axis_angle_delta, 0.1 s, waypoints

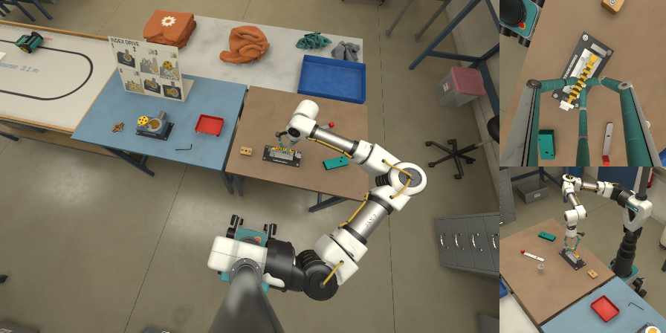R 568 -73 942, -2 9 -100, 100 -1 -2, 15, tips 0 -18 199, 10 6 198, -10 7 198. Base. Camera 112 6 1783, 35 8 -93, 22 -97 0

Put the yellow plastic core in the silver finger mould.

position: 0.2 0.2 -3.6; rotation: 0.93 0.24 -0.28 1.9; gripper: 0.0; thumb: 0.0 0.9 -0.2; index: 0.0 -0.4 -0.2; middle: 0.0 -0.7 -0.1
base: 0.0 0.0 0.0
